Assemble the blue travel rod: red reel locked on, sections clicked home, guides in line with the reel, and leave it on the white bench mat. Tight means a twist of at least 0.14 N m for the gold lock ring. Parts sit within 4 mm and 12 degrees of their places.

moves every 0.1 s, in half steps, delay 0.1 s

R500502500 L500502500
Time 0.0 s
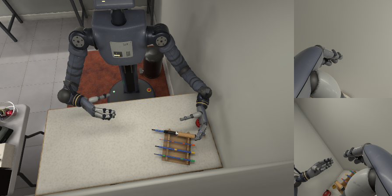C564 R457676331593523528533476409096t515488623i521606624m504606625r487607622l472604602e376732387 L555697307418516445444497583096t515512623i521394624m504394625r487393622l472396602e568733421

R500498500 L500498500
R500484500e500480494 L500486500e503480497
R500468500e498462496 L500468500e501462498
R499456502e500452494 L499454502e503452497
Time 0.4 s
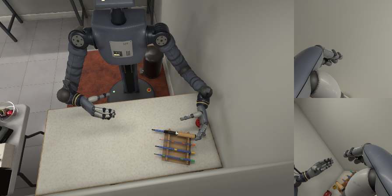C564 R457671331593523528533476409096t515488623i521606624m504606625r487607622l472604602e376728386 L555693306418516445444496583096t515512623i521394624m504394625r487393622l472396602e568729421

R499450502e499450489 L500448503e505452494
R500452500e499452489 L500452500e505454494
R500460500e498454493 L501460498e504456495
R500464500e498456496 L500464500e503458497
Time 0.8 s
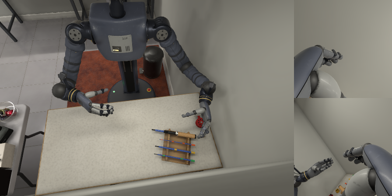C564 R457661331593523528533476409096t515488623i521606624m504606625r487607622l472604602e376718385 L555682307418517445444496583096t515512623i521394624m504394625r487393622l472396602e569719420

R500464500e500458497 L500464500e501458498
R500470500e502460501 L499470502e500460500
R500484500e502470504 L500484500e497468503
L500496500
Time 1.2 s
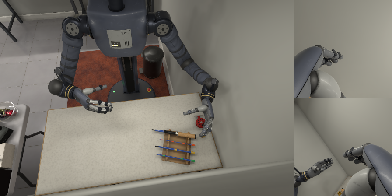C564 R457654331593523528533476409096t515488623i521606624m504606625r487607622l472604602e376711387 L555675307418516445444497583096t515512623i521394624m504394625r487393622l472396602e568711421

hold
hold
hold
hold
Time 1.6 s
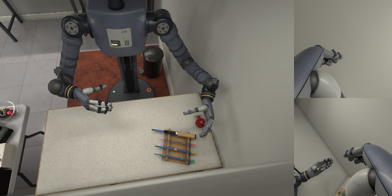C564 R457654331593523528533476409096t515488623i521606624m504606625r487607622l472604602e377711387 L555675307418516445444496583096t515512623i521394624m504394625r487393622l472396602e568711421

R499492502507500492500 L487498491496500489500
R497482503513500485500 L469494478493498475500
R496474502520498477500 L454490468489496461500
R493468502524498473500 L444490464486496453500
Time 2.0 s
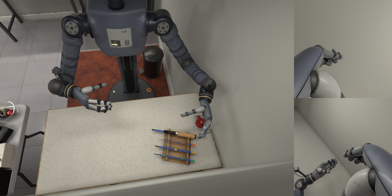C564 R456650331595511530531481407096t515488623i521606624m504606625r487607622l472604602e378712387 L549674302422528443444510582096t515512623i521394624m504394625r487393622l472396602e568710417

R490466502526498470500 L440490466484496449500
R490466502528496468500 L440492471484494449500
R489466501528496468500 L440494477484494449500
R486466498529496470500 L438498483484494449500
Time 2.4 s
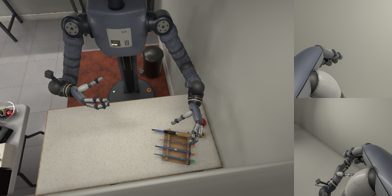C564 R454641331593482531530493405096t515488623i521606624m504606625r487607622l472604602e383715389 L537673296440548436451541577096t515512623i521394624m504394625r487393622l472396602e564710409

R481468497529494470500 L438504488484494449500
R481470497528492468500 L437506493483496450500
R480472496526494470500e527508500 L435510501483496450500
R480472496528494471500 L434514509483496450500
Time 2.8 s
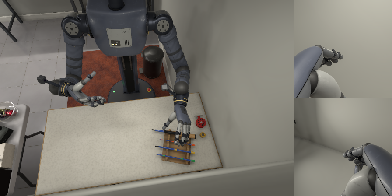C564 R449632330583452528535508407096t515488623i521606624m504606625r487607622l472604602e388717390 L522675294466559426473569567096t515512623i521394624m504394625r487393622l472396602e557713405

R478474494528492471500 L430518516483496450500
R474476493528490468500 L425522525481496449500
R470478489532488464500 L420528536481498449500
R467476487534488464500e500502503 L419534546483500450500
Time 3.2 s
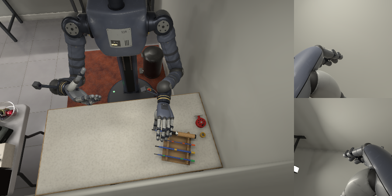C564 R443626328569431521545517412096t515488623i521606624m504606625r487607622l472604602e392719392 L508679299488557419498582558096t515512623i521394624m504394625r487393622l472396602e548719409

R465478485534488464500e483498504 L419538559483500453500
R464482484534486461500e490500505 L417540571481502454500
R462486483534486461500 L417538582483502459500
R464490484532486464500 L423536584486502464500
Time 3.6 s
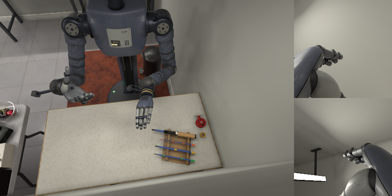C564 R434620324544410506559524423096t515488623i521606624m504606625r487607622l472604602e391719394 L490686314505547412527584546096t515512623i521394624m504394625r487393622l472396602e538725423

R469494486526488470500 L440530575490502472500e473510564
R478496489517490478500 L458522557493502481500
R490500494508496488500 L479514530495502490500
hold
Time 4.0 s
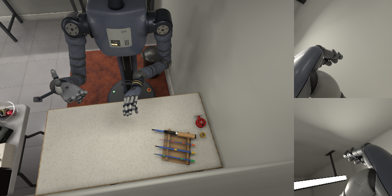C564 R429619322528404495568523431096t515488623i521606624m504606625r487607622l472604602e392720395 L481690326510540409541582540096t515512623i521394624m504394625r487393622l472396602e533727435

L500504500
R501502498500500500500
R500502500
L500502500
R500504500 L500504500
R500506500
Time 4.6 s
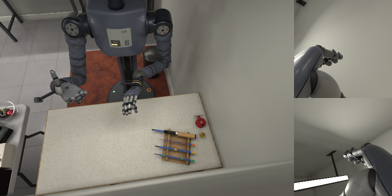C564 R429619321528404495568523431096t515488623i521606624m504606625r487607622l472604602e392720395 L481690326510540409541582540096t515512623i521394624m504394625r487393622l472396602e533727435

hold
L500504500
hold
hold
R500502500501500498500
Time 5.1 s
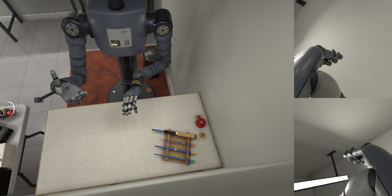C564 R429619321528404495568523431096t515488623i521606624m504606625r487607622l472604602e392720395 L481691326510540409541582540096t515512623i521394624m504394625r487393622l472396602e533727436

R497500500504496495500
R493498499508492491500e487496494
R486498498512488484500e480494496
R480496496517482475500e477494499 L500502500
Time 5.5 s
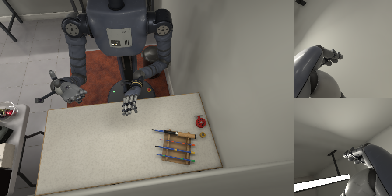C564 R428618321523403492572523435096t515488623i521606624m504606625r487607622l472604602e391720395 L481691326510540409540582540096t515512623i521394624m504394625r487393622l472396602e533727435

R475496492523476467500e472492499
R472498489530470460500e465490501
R469504484535466454500e460490503
R466510478539462449500e458488503
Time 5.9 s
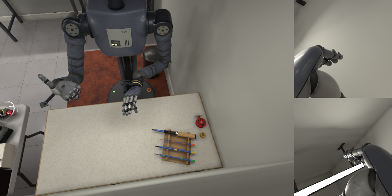C564 R421617318500403475588512454096t515488623i521606624m504606625r487607622l472604602e385719396 L481691326510540409540582540096t515512623i521394624m504394625r487393622l472396602e533727435

R464516471544458443500e452484503
R465526467547454437500e448482505
R468538464551454433500
R472552459556454430500e444476509
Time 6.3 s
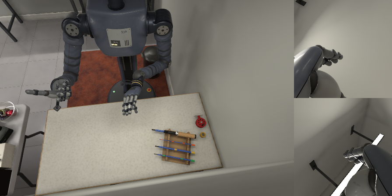C564 R411623309472429435596474487096t515488623i521606624m504606625r487607622l472604602e375716398 L481691326510540409541582540096t515512623i521394624m504394625r487393622l472396602e533727435

R473564461559454424500e442472508
R475574462561458421500e442472508
R481586464563464419500e442468508
R484596470563470419500e445466508
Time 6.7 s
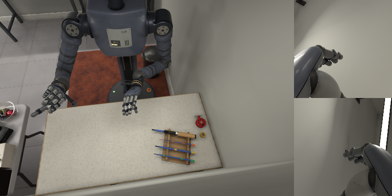C564 R406638300471478407573432493096t515488623i521606624m504606625r487607622l472604602e364711401 L481691326510540409540582540096t515512623i521394624m504394625r487393622l472396602e533727435

R487604478563478419500e448466508
R488606487563486422500e451464507
R486606498562494427500e454462507
R485604508558502431500e459464507
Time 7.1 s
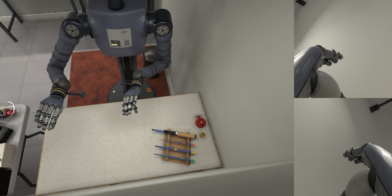C564 R404666296492542410521412457096t515488623i521606624m504606625r487607622l472604602e355705405 L481691326510540409541582540096t515512623i521394624m504394625r487393622l472396602e533727435

R485600514554510436500e463466505
R483592520550514443500e466466502
R482584524545518452500e469468502
R482574527540520461500e475472502
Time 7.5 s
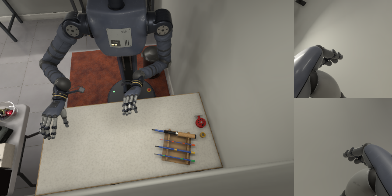C564 R401685301509570429483431430096t515488623i521606624m504606625r487607622l472604602e347698407 L481691326510540409540582540096t515512623i521394624m504394625r487393622l472396602e533727435

R483562525533520468500e480476501
R486550525527518476500e484480500
R488538519520514483500e487484499
R491526513515510489500e491488498
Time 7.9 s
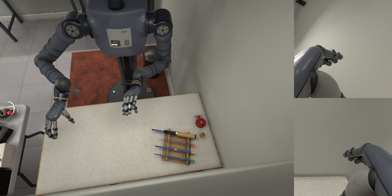C564 R398698307517581445459455421096t515488623i521606624m504606625r487607622l472604602e344695408 L481691326510540409541582540096t515512623i521394624m504394625r487393622l472396602e533727435

R496514507508506494500e495492496
R500506503
hold
hold
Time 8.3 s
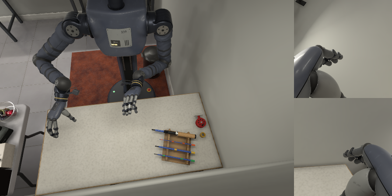C564 R397701308519583448455460420096t515488623i521606624m504606625r487607622l472604602e343694408 L481691326510540409541582540096t515512623i521394624m504394625r487393622l472396602e533727436

hold
Rr500498500
Ri501500500m501500500r500475500l501490505
Ri502500500m502500500r501445484l504460505
Ri502500500r502442458l507438483
Rr502464448l506450456
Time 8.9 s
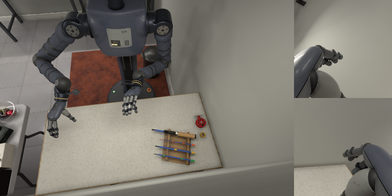C564 R397701308519583448455460420096t515488623i523605624m506606625r488551603l476560605e343694408 L481691326510540409541582540096t515512623i521394624m504394625r487393622l472396602e533727436

Rr501489464l503478457
Rr501499485l500499478
Rl500500494
Rl501500498 B500500501
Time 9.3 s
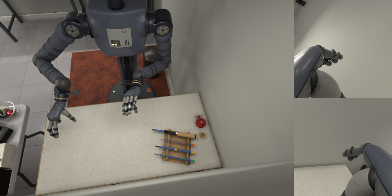C564 R397701308519583448455460420096t515488623i523606624m506606625r490540567l479538563e343694408 L481691326510540409541582540096t515512623i521394624m504394625r487393622l472396602e533727436

Rl501500498 B500500507
B500500519
Rl500500498 B500500532
B500500544
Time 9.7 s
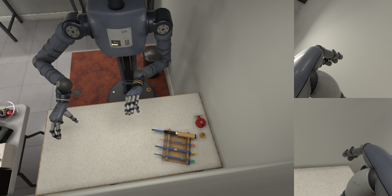C564 R404701305522583449459460418096t515488623i523606624m506606625r490540566l479539561e346694402 L487691327515540409538582542096t515512623i521394624m504394625r487393622l472396602e534727439

R504502498l500500499 L504502501 B500500553
Rl500501499 B500500562
B500500568
R502502501 B500500573
